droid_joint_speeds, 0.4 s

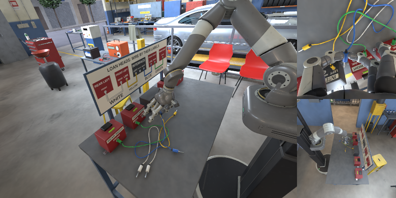R joints 34 46 54 121 -82 36 1, 570 126 117, 24 13 -96, 47 86 23, 8, tips 0 -19 157, 30 94 176, 0 13 160, -30 95 176. Torso joints 866. Base. Camera 286 685 679, 44 -69 -58, -87 -49 -8

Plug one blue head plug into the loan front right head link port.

[-0.06, 0.47, 0.07, -0.59, 0.33, 0.43, -1.48, 1.00, 0.000, 0.000, 0.000, 0.000, 0.000, 0.000, 0.000, 0.000, 0.000, 0.000, 0.000, 0.000, 0.000, 0.000, 0.000, 0.000]
